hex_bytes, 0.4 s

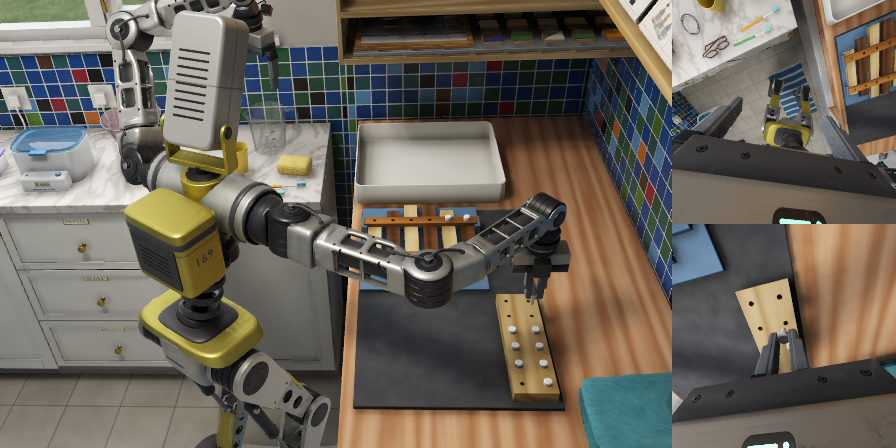R 359 1026 1094, 1 100 0, 100 -1 -6, 14. L -228 705 1515, 0 100 0, 79 0 -62, 110. Base. Camera 1132, -3 60 80, 100 6 0

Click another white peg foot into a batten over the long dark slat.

B4F5F267C800800800FFE800800800800800800000800800800
